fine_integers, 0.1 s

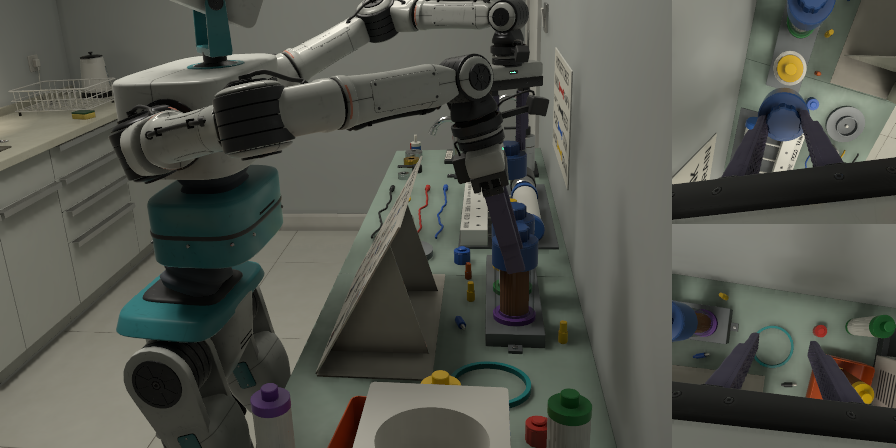R 589 -214 1037, 26 1 -97, 6 -100 0, 72. L 561 298 1068, 0 0 -100, -88 -47 0, 47. Base. Camera 616 -1218 1444, -26 91 -33, 97 25 -7
58943,-21442,103738,-31079,-906,-4096,7152,56144,29821,106751,26915,-16182,-19,4666,0,0,0

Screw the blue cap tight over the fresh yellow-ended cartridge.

58931,-21398,103756,-31108,-904,-4084,7152,56129,29910,106747,26908,-16175,37,3421,-2,0,-673
